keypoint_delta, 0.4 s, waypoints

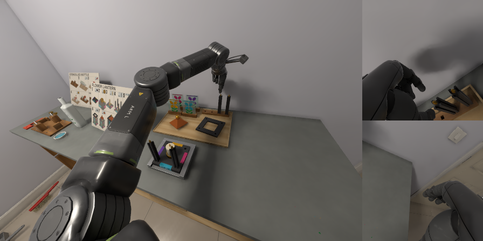R 327 90 65, 0 100 0, 69 0 72, 96, tips 15 -12 123, 21 106 124, 4 106 125, -13 107 122, -28 104 102. L 188 305 635, 0 100 -1, -40 -1 -92, 20, tips 15 -22 124, 15 -71 125, 6 -43 74, -10 -41 66, -21 -39 60. Base. Head 44 31. Camera 492, -7 62 78, 99 12 0

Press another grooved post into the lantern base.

R500500500499499500499500500t500500500 L502502502498500498500500507t501500500i501500501m500499499r500500499l500500500 B500500500
